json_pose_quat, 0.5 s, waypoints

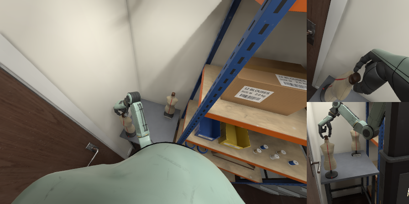R 404 400 384, 0 0 -100, -1 100 0, 18, tips 9 31 149, 31 81 151, 8 53 84, -13 51 75. Base. Head 21 52. Camera 100 27 1085, 57 22 -79, 36 -93 0
{"arm": {"position": [0.404, 0.400, 0.384], "rotation": [0.000, -0.005, 1.000, -0.001], "gripper": 0.018, "thumb": [0.009, 0.031, 0.149], "index": [0.031, 0.081, 0.151], "middle": [0.008, 0.053, 0.084], "ring": [-0.013, 0.051, 0.075]}, "base": [0.000, 0.000, 0.000], "head": [0.366, 0.916]}

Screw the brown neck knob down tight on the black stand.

{"arm": {"position": [0.405, 0.400, 0.384], "rotation": [0.001, -0.004, 1.000, -0.001], "gripper": 0.000, "thumb": [0.011, 0.049, 0.149], "index": [0.033, 0.062, 0.148]}}
